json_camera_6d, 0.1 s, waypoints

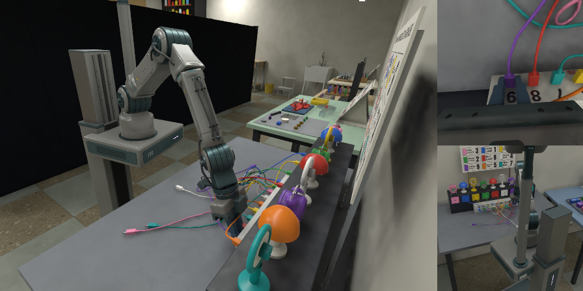R 53 244 626, 24 95 22, 56 -32 77, 17. Camera 526, 4 -91 -42
{"arm": {"position": [0.053, 0.244, 0.626], "rotation": [-0.795, 0.065, 0.603, 0.556, -0.318, 0.768], "gripper": 0.017}}

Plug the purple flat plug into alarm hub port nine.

{"arm": {"position": [0.052, 0.244, 0.627], "rotation": [-0.798, 0.068, 0.599, 0.549, -0.328, 0.768], "gripper": 0.036}}
